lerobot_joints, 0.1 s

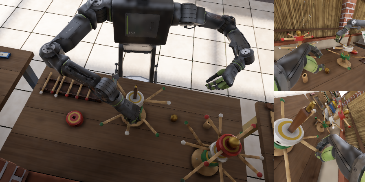R joints 84 34 -82 93 90 -56 -28, 523 -38 220, 21 -3 -98, 15 99 0, 7, tips 16 36 124, 23 58 125, 7 58 125, -10 43 56, -22 42 50. L joints -43 56 50 116 128 -57 -21, 335 340 262, 11 -73 -68, -90 22 -38, 30, tips 15 -24 125, 24 -69 126, 6 -69 125, -10 -40 66, -21 -39 60. Torso joints 424. Base. Camera 893 -44 1073, -52 3 -85, -2 100 5
{"right_j1.pos": 83.5, "right_j2.pos": 33.6, "right_j3.pos": -82.4, "right_j4.pos": 93.1, "right_j5.pos": 90.0, "right_j6.pos": -56.0, "right_j7.pos": -28.0, "right_grip.pos": 8, "right_thumb_x.pos": 15.6, "right_thumb_y.pos": 36.0, "right_thumb_z.pos": 124.0, "right_index_x.pos": 23.2, "right_index_y.pos": 58.4, "right_index_z.pos": 124.9, "right_middle_x.pos": 6.7, "right_middle_y.pos": 58.2, "right_middle_z.pos": 124.9, "right_ring_x.pos": -10.3, "right_ring_y.pos": 43.0, "right_ring_z.pos": 55.7, "right_little_x.pos": -22.0, "right_little_y.pos": 42.0, "right_little_z.pos": 50.5, "left_j1.pos": -42.9, "left_j2.pos": 56.0, "left_j3.pos": 49.6, "left_j4.pos": 116.5, "left_j5.pos": 127.7, "left_j6.pos": -56.9, "left_j7.pos": -20.9, "left_grip.pos": 32, "left_thumb_x.pos": 15.1, "left_thumb_y.pos": -24.0, "left_thumb_z.pos": 124.6, "left_index_x.pos": 23.6, "left_index_y.pos": -69.4, "left_index_z.pos": 125.6, "left_middle_x.pos": 6.1, "left_middle_y.pos": -69.4, "left_middle_z.pos": 125.1, "left_ring_x.pos": -9.6, "left_ring_y.pos": -40.2, "left_ring_z.pos": 66.3, "left_little_x.pos": -20.8, "left_little_y.pos": -39.3, "left_little_z.pos": 59.5, "t1.pos": 424.2, "forward.pos": 0.0, "left.pos": 0.0, "turn_left.pos": 0.0}

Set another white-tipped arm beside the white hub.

{"right_j1.pos": 83.4, "right_j2.pos": 33.6, "right_j3.pos": -82.4, "right_j4.pos": 93.0, "right_j5.pos": 89.9, "right_j6.pos": -56.0, "right_j7.pos": -28.1, "right_grip.pos": 0, "right_thumb_x.pos": 15.4, "right_thumb_y.pos": 39.0, "right_thumb_z.pos": 123.0, "right_index_x.pos": 23.3, "right_index_y.pos": 56.4, "right_index_z.pos": 124.4, "right_middle_x.pos": 6.8, "right_middle_y.pos": 56.3, "right_middle_z.pos": 124.5, "right_ring_x.pos": -10.6, "right_ring_y.pos": 42.5, "right_ring_z.pos": 55.6, "right_little_x.pos": -21.4, "right_little_y.pos": 41.1, "right_little_z.pos": 50.9, "left_j1.pos": -42.9, "left_j2.pos": 56.0, "left_j3.pos": 49.6, "left_j4.pos": 116.5, "left_j5.pos": 127.7, "left_j6.pos": -56.9, "left_j7.pos": -20.9, "left_grip.pos": 32, "left_thumb_x.pos": 15.1, "left_thumb_y.pos": -24.1, "left_thumb_z.pos": 124.6, "left_index_x.pos": 23.5, "left_index_y.pos": -69.0, "left_index_z.pos": 125.7, "left_middle_x.pos": 6.1, "left_middle_y.pos": -69.2, "left_middle_z.pos": 125.1, "left_ring_x.pos": -10.5, "left_ring_y.pos": -40.3, "left_ring_z.pos": 65.9, "left_little_x.pos": -21.2, "left_little_y.pos": -38.7, "left_little_z.pos": 58.8, "t1.pos": 424.3, "forward.pos": 0.0, "left.pos": -0.1, "turn_left.pos": 0.0}
